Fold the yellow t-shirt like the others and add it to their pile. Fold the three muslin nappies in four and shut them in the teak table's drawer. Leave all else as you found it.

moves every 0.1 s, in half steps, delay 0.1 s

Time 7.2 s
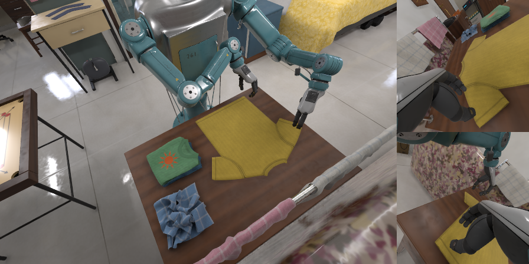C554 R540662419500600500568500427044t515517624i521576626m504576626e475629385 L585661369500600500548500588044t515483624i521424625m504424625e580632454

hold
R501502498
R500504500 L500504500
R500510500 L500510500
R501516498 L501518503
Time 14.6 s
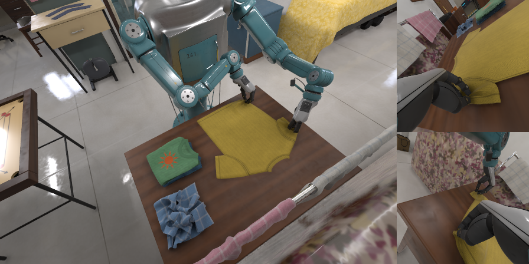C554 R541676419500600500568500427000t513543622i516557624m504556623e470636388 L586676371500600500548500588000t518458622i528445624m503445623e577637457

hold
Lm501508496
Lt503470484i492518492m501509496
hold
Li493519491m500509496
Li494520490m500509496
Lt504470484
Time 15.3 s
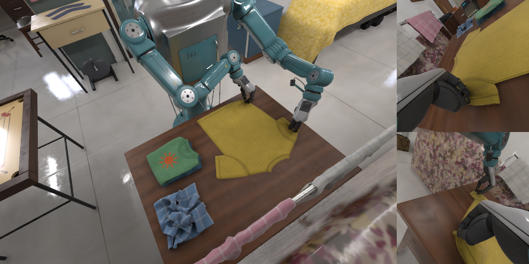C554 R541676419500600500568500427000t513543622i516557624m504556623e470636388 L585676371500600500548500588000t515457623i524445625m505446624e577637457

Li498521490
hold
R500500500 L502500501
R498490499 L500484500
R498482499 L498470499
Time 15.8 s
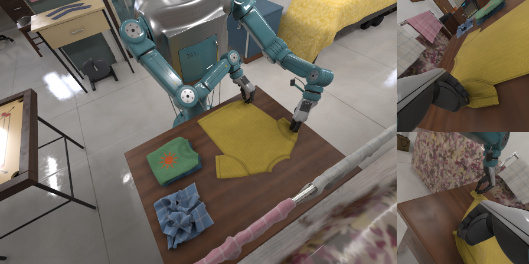C554 R541676419500600500568500427000t513543622i517557624m504556623e470636388 L585676371500600500548500588000t514457623i520444625m504446624e577637457

R497478498 L493462495
R495478497 L490464493
R492480494 L485466490
R492482494 L482468488
R490484493 L480468486
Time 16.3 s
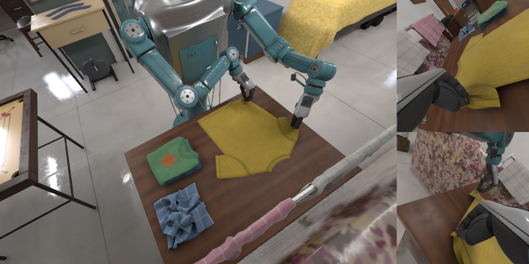C554 R540671418500600500568500427000t513544622i517557624m504556623e470635387 L583667370501600500548500588000t514457623i519444625m504446624e578635455

R488484492 L477472484
R486486493 L473474483
R484486491 L469476481
R485488490 L469478481
R485490490 L468482480
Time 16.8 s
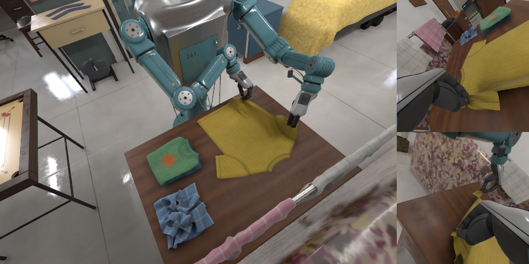C554 R536667417500600500568500427000t513544622i517557624m504556623e468634384 L577660366501600500548500588000t514457623i519444625m504446624e577633451

R484492489 L464484478
R481492489 L465488476
R481494489e487494484 L465492476
R482498488 L463496477
R484500489 L461498476
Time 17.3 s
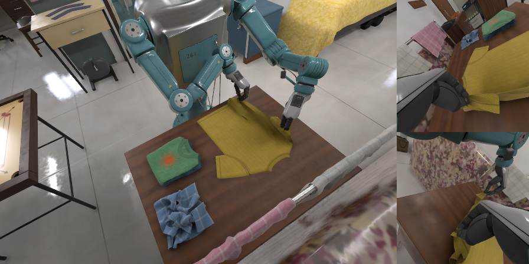C554 R532665414500600500568500427000t513544622i517557624m504556623e465634381 L568656360501600500548499588000t514457623i519444625m504446624e573632446

R485500490 L464502478e494494484
R490500493 L464506478e499492487
L472508481e495494489
L484504489
hold
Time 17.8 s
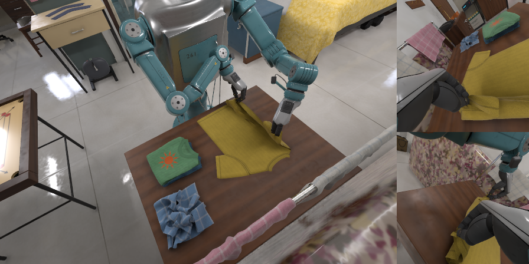C554 R528665412500600500568500427000t513544622i517557624m504556623e462634378 L558657354501600500548499588000t514457623i519444625m504446624e571630442

hold
hold
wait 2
R498500499507500500500 L498502499
R498500499516500499500 L497502498
R498500496521498498500 L495502497
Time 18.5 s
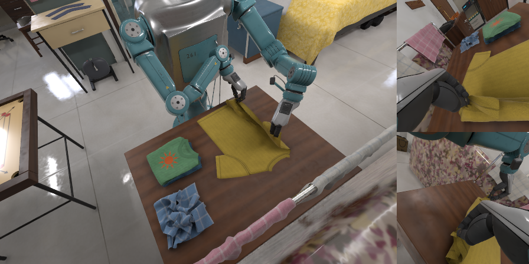C554 R528665412500600502568502427000t513544622i517557624m504556623e462634378 L557657354500600500548500588000t514457623i519444625m504446624e570630441

R498500496522498496500 L495502497
R498500496523500491500 L495504497
R496500495521500488500 L495504497
R495502497521498483500 L495504497
R495504497522496481500 L493504495
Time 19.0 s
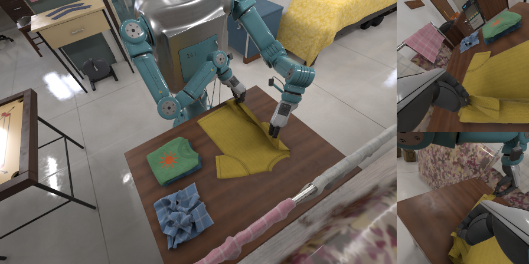C554 R528664411506598521569511429000t513544622i517557624m504556623e453637376 L556658353500600500548500588000t514457623i519444625m504446624e569630441

R496504495524494480500 L493506495
R495502494526494479500e433506485 L493506495
R493502495528494478500e429504487 L493504495
R495504494529496476500 L493504495
R495504494528498478500 L493504495
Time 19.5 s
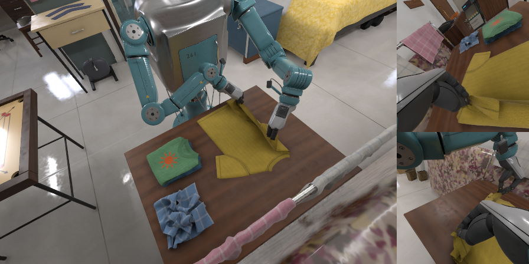C554 R527665411522588542575513435000t513544622i517557624m504556623e436640373 L554659352500600500548500588000t514457623i519444625m504446624e568631440

R493504495528500478500 L492504494
R493506495524502475500 L492504494
R493506495523502474500 L493504495
R493506495521502473500 L493506495
R493508495518502474500m500491496 L493506495
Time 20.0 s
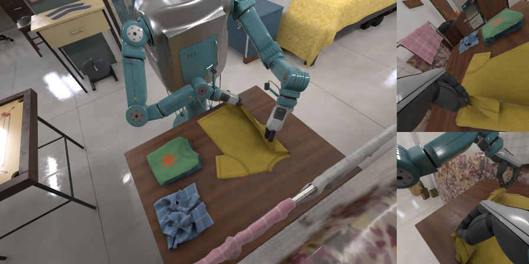C554 R526665410539569561577511438000t513544622i517557624m504556623e419642375 L552660351500600500548500588000t514457623i519444625m504446624e567631439

R492508497515502474500 L493504495
R492506497514500473500 L495502497
R492506497513500475500t506528485i503478490 L495502497
R495506497510500478500 L495504497
R497506498509500480500 L495504497
